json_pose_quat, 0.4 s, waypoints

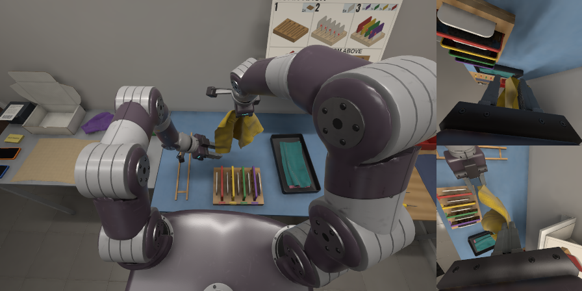R 467 -32 1199, 43 0 -90, 89 17 42, 2. L 440 44 960, 22 -74 -64, 96 27 1, 38. Base. Head 5 57. Camera 12 6 1678, 54 4 -84, 8 -100 0
{"right": {"position": [0.467, -0.032, 1.199], "rotation": [0.167, 0.630, 0.746, 0.141], "gripper": 0.002}, "left": {"position": [0.440, 0.044, 0.960], "rotation": [0.342, 0.549, 0.720, -0.251], "gripper": 0.038}, "base": [0.000, 0.000, 0.000], "head": [0.080, 0.998]}

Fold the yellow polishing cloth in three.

{"right": {"gripper": 0.005}, "left": {"rotation": [0.341, 0.549, 0.720, -0.252], "gripper": 0.018}, "head": [0.081, 0.998]}
